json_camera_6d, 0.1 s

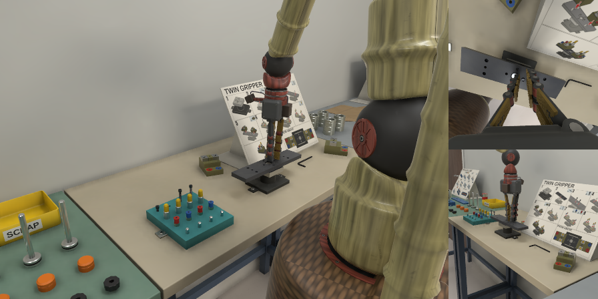R 147 14 1050, 0 92 39, 43 -35 83, 16. Camera 504, 1 -93 -38
{"arm": {"position": [0.147, 0.014, 1.050], "rotation": [-0.901, -0.171, 0.398, 0.434, -0.346, 0.832], "gripper": 0.016}}

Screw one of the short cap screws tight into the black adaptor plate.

{"arm": {"position": [0.147, 0.015, 1.046], "rotation": [-0.998, 0.018, -0.064, -0.066, -0.385, 0.921], "gripper": 0.016}}
